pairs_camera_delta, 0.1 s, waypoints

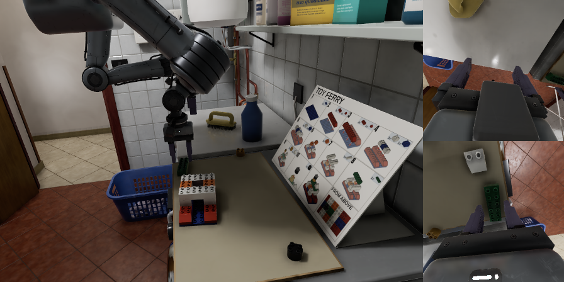R -102 58 918, 7 91 40, -100 9 -3, 45. L -86 -144 1178, 7 91 40, 17 39 -91, 94. Base. Camera 474, -7 -91 -40

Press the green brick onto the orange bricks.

R: position x=-1 y=+3 z=+5 rotation rx=+0.3 ry=+3.1 rz=+1.3 | L: position x=+1 y=+0 z=-1 rotation rx=-0.1 ry=+0.0 rz=+0.0 | base forward=+0 left=+0 turn_left=+0.0
